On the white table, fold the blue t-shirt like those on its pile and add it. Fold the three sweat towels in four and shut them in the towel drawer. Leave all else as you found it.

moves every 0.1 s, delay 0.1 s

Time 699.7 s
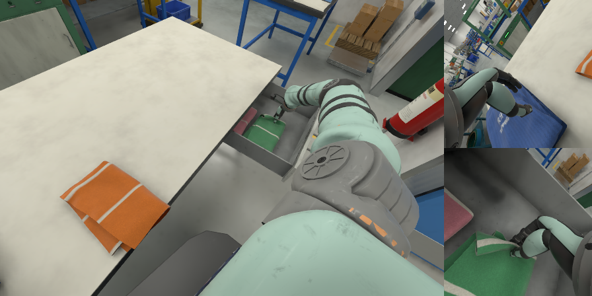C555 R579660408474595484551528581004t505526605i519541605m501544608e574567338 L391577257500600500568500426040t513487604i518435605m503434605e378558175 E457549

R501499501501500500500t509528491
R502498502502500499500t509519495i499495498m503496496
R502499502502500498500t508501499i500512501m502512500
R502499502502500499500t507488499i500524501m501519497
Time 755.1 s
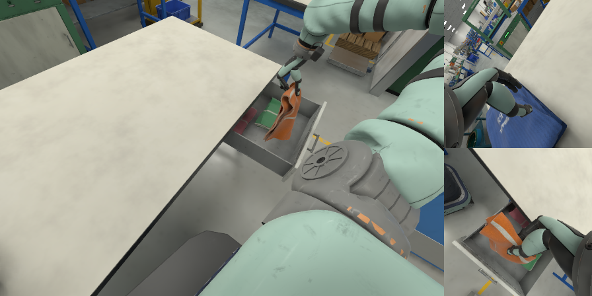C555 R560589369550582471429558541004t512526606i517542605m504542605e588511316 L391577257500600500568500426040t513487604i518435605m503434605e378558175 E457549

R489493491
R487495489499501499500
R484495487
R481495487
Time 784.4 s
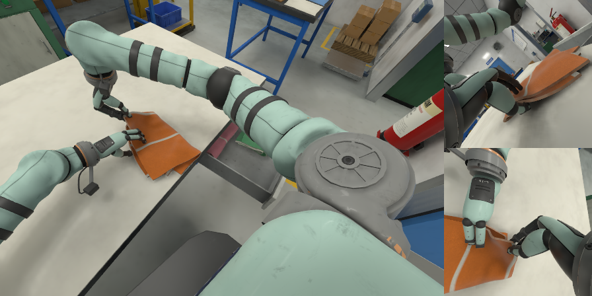C555 R436607346550586508414551493002t512527606i519542605m501541607e506569338 L447621330540581543445558440030t513482604i518440605m504439605e399590228 E457549

hold
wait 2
L504498497500502500500
L508497496500504500500
L509497495
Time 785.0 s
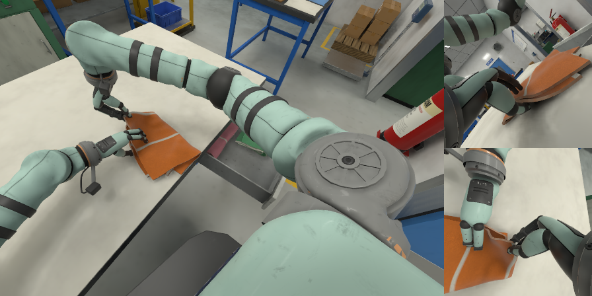C555 R436607346550586508414551493002t512527606i519542605m501541607e506569338 L448621330540581543445559441030t513482604i518440605m504439605e400591229 E457549

L508498495
L507499494
L507498492
L507498492e496497498
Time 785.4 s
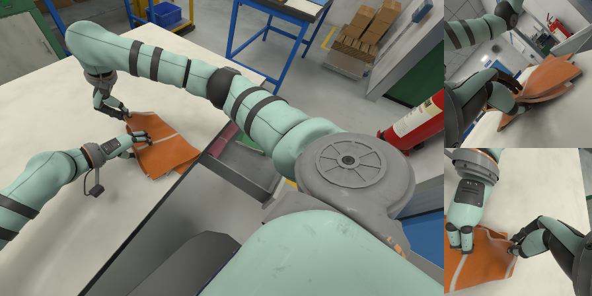C555 R436607346550586508414551493002t512527606i519542605m501541607e506569338 L451621328541581542443559442030t513482604i518440605m504439605e399591228 E457549

L507499492
L506498492
L506498492
L507499492
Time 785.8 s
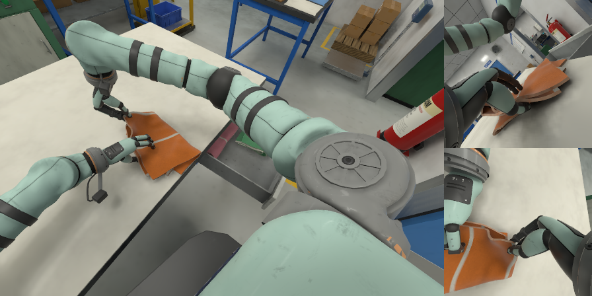C555 R436607346550586508414551493002t512527606i519542605m501541607e506569338 L454621325541581542443559442030t513482604i518440605m504439605e397590227 E457549

L507499492
L506498492
L507498492
L507498493
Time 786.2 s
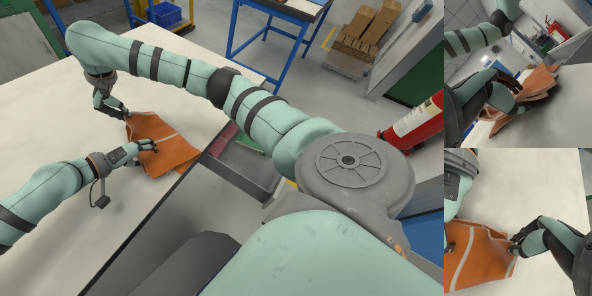C555 R436607346550586508414551493002t512527606i519542605m501541607e506569338 L456621322541581542443559442030t513482604i518440605m504439605e396589225 E457549

L506499493
L504499495
hold
hold
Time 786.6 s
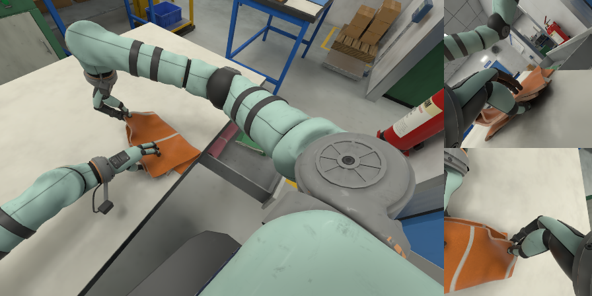C555 R436607346550586508414551493002t512527606i519542605m501541607e506569339 L459621319541581542443559442030t513482604i518440605m504439605e395588224 E457549

L500498499t500498500i500502500m500502500
L500499498t500496500i500504500m500504500
L500500497i500504500
L499500498t500496500i500504500m500504500
L499499498t500497500i500504500m500504500
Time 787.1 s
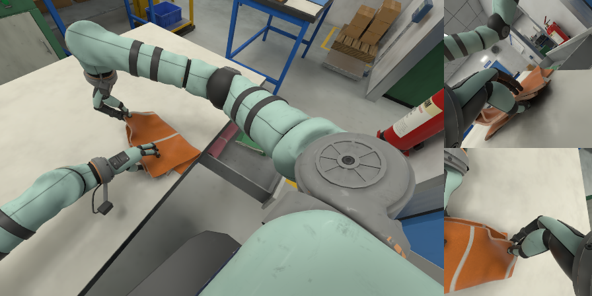C555 R436607346550586508414551493002t512527606i519542605m501541607e506569338 L458622319541581542443559442024t513479604i518443605m504442605e395588224 E457549

L500499498t500497500i500504500m500504500
L500500498t500497500i500504500m500504500
L500500498t500497500i500504500m500504500
L499499498t500497500i500505500m500504500
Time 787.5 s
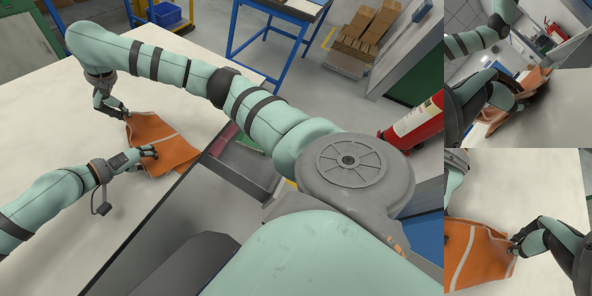C555 R436607346550586508414551493002t512527606i519542605m501541607e506569338 L458622319541581542443559442016t513476604i518447605m504447605e395589223 E457549

L499499498t500496500i500505500m500505500
Lt500496500i500505500m500505500
Lt500496500i500506500m500505500
Lt500495500i500507500m500505500
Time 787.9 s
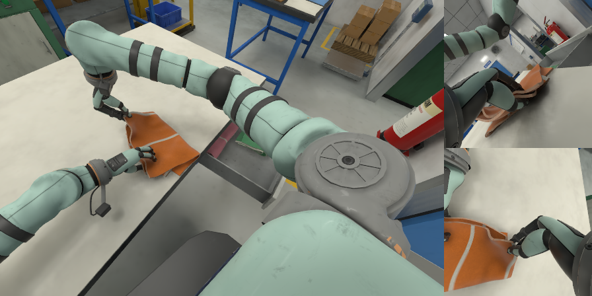C555 R436607346550586508414551493002t512527606i519542605m501541607e506569339 L457623318541581542443559442009t513473604i518451606m504451605e395590223 E457549

Lt500495500i500508499m500506500
Lt500493499i500509497m500507499
Lt500497499i500504499m500508499
Lt500493498i499506498m500504498
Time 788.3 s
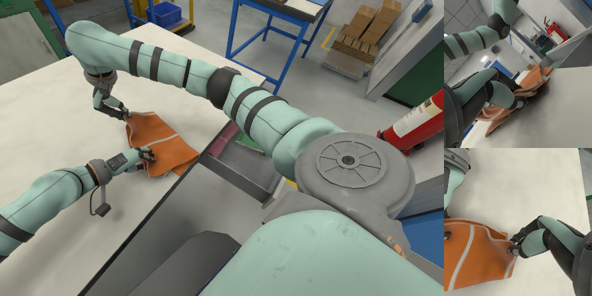C555 R436607346550586508414551493002t512527606i519542605m501541607e506569339 L457622318541581542443559442006t513473606i518455606m503454607e395590223 E457549

Lt501485496i499510497m500506497
Lt501479493i498514494m501507495
Lt502477492i498516493m501508495
hold
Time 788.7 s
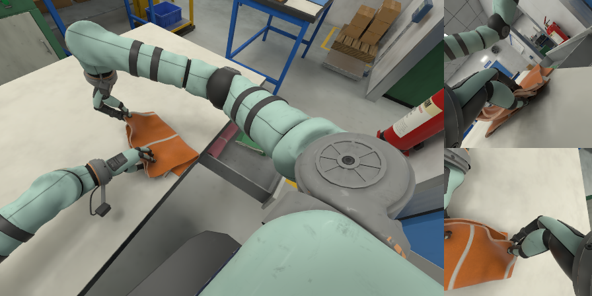C555 R436607346550586508414551493002t512527606i519542605m501541607e506569339 L457622318541581542443559442004t513472605i518455606m503456607e395590223 E457549

hold
hold
Li496515494
hold
L502498499
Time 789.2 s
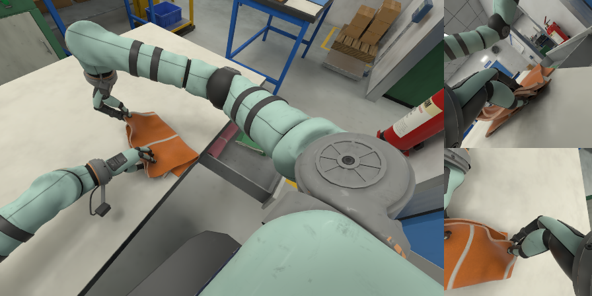C555 R436607346550586508414551493002t512527606i519542605m501541607e506569339 L457622318541581542444559442003t514471605i521455606m504455606e395590223 E457549

L503495499500499501500m500509496
L504492500
L504490501499499500500
L505488501499498501500
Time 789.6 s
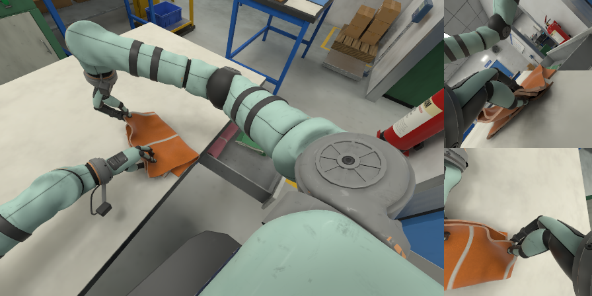C555 R436607346550586508414551493002t512527606i519542605m501541607e506569339 L458621319540581543444559442003t514472605i521457606m503456607e394587224 E457549

L506487502
L507487502499499501500e495472515
L507487502499498500500e495464519
L508486502e498458522
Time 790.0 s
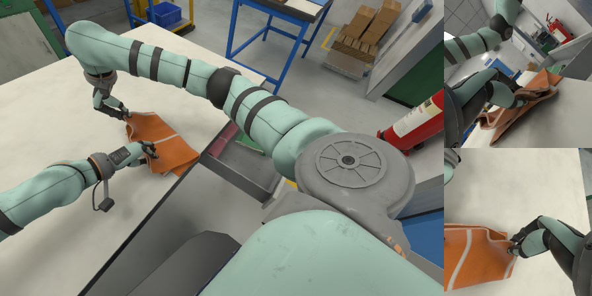C555 R436607346550586508414551493002t512527606i519542605m501541607e506569339 L460616320538582542444557440003t513472605i521457606m502456607e390575230 E457549

L508487502500499501500e503455524
L508487502499499501500e506460521
L508487502499498501500e508470516
L507489503e508479512
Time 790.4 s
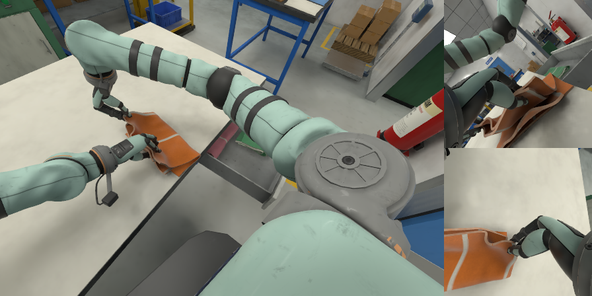C555 R436607346550586508414551493002t512527606i519542605m501541607e506568338 L462611322537582543446557438003t513472605i521457606m502456607e391555239 E457549

L507490503500498500500e507485510
L505493502e505491507
L503495501e504494505
L503496500500500501500e502498502
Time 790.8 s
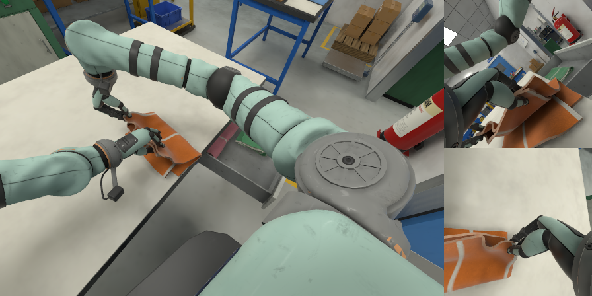C555 R436607346550586508414551493002t512527606i519542605m501541607e506569338 L465608323536583543447556436003t513472605i521457606m502456607e394546244 E457549

hold
hold
hold
hold
R501497500499500501500 L502496500
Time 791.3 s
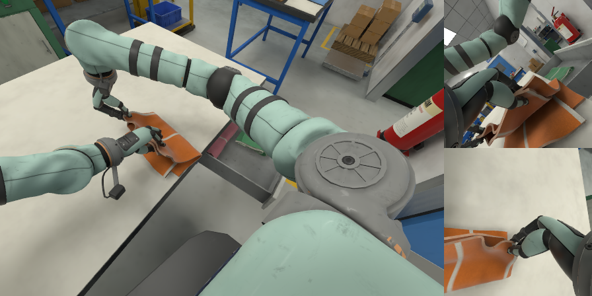C555 R436607346550586508414551493002t512527606i519542605m501541607e506568338 L465607324535583543447556436003t513472605i521458606m502456607e395545245 E457549

R503496501 L504493502499499500500
R504494502500499501500 L507491504499498501500
R505493503499499501500 L509490506499498502500
R506493504499499501500 L510490507498499502500
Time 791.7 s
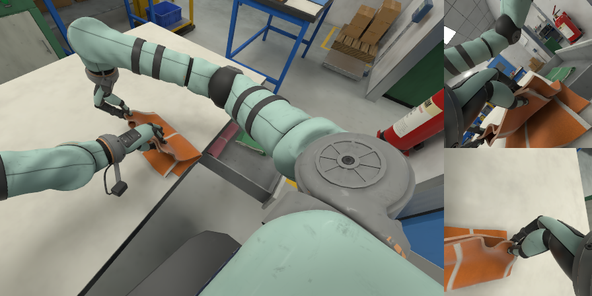C555 R437606346549587507414550492002t512527606i519542605m501541607e507568339 L467605325534584543448555435003t513472605i521458606m502456607e398541247 E457549

R507493505499499501500 L511490508498499501500
R507494506499499501500 L511491509499498501500
R507495506499499501500 L511493509499498502500
R507497506499498501500 L512495510498498502500
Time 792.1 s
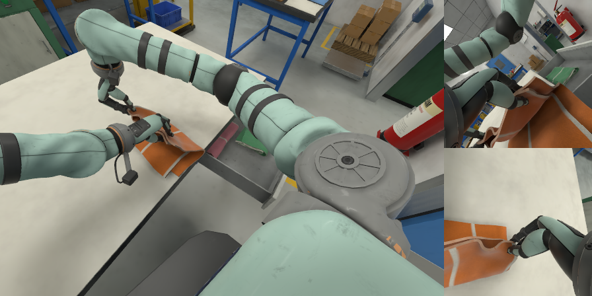C555 R440604349548588506413548490002t512527606i519542605m501541607e510567340 L471602329531586541448552432003t513472605i521458606m502456607e404533252 E457549

R508498507500498501500 L512497511498498502500
R509498508500498501500 L513498512498498501500
R509497509500498501500 L514499513498498501500
R508498508500497502500 L512500511499498502500
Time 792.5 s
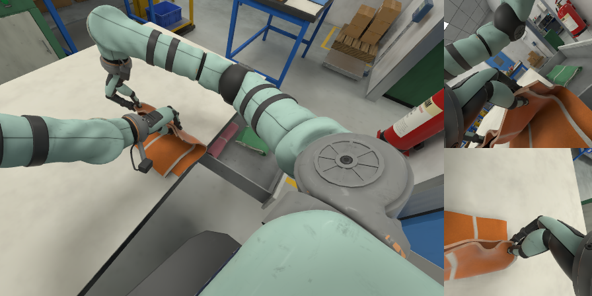C555 R443603353546589507412546487002t512527605i519542605m501541607e513568342 L476601335528588539449548429003t513472606i521458606m502456607e413529258 E457549

R507499505 L510501508
R504500501500498500500 L506503502500499500500
R501501498500498499500 L502505496501499499500
R499504494500499498500 L498507493502499499500
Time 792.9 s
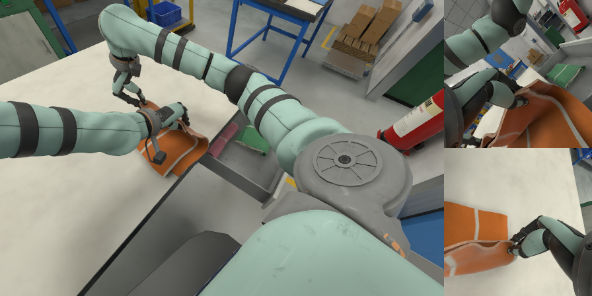C555 R446604356544589508412545483002t513527605i519542605m501541607e516568342 L480603339526589538450546427003t513472606i521458606m502456607e420529261 E457549

R498506492501499498500 L496509491502500499500
R497506493 L496508491502500499500
R497504495 L497505492502500499500
R499502496 L499502494
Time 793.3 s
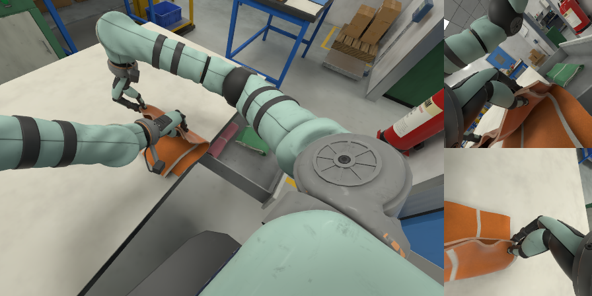C555 R445607354546588509413547482002t513527605i519542605m501541607e515570342 L479606336527587541451549428003t513472606i521458606m502456607e418532261 E457549

L500500497
hold
R501498499
hold
hold
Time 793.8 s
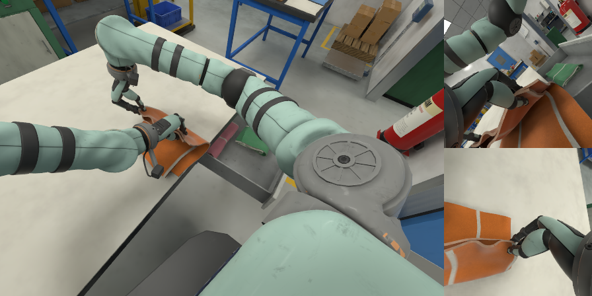C555 R445608353546588509413547482002t513527605i519542605m501541607e515570341 L479608335528587541451550429003t513472606i521458606m502456607e417533260 E457549

R499498498
R499497498 L499497498
hold
L500498498
hold
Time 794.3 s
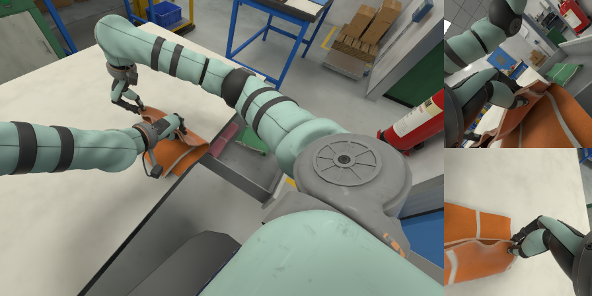C555 R444607353546588509413547482002t513527605i519542605m501541607e514570341 L478607335528587541451550429003t513472606i521458606m502456607e416533260 E457549

hold
R500499498500500499500 L500500497
R499501496 L499501495501500499500
R498502495500499499500 L497502494
R497502494 L496503493502501499500
R497503493501499498500 L496505491502501499500
